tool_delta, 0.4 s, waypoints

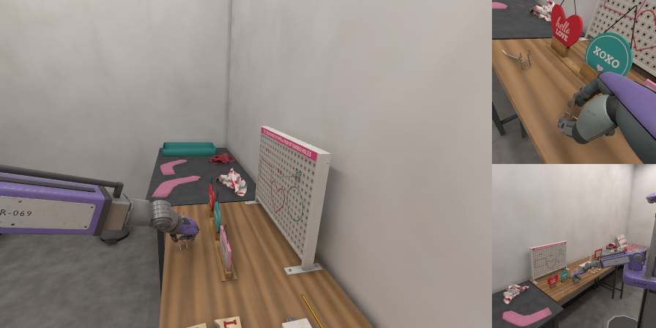R -208 533 777, -22 93 28, 70 -5 71, 31, tips 21 30 122, 21 69 123, 4 83 123, -8 25 75, -17 29 66. Base. Camera 567, 2 29 96, 100 -6 0

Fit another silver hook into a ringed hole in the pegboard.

R504498495501455532501t500500500i500500500m500501500r500500500l501500501 B500500500
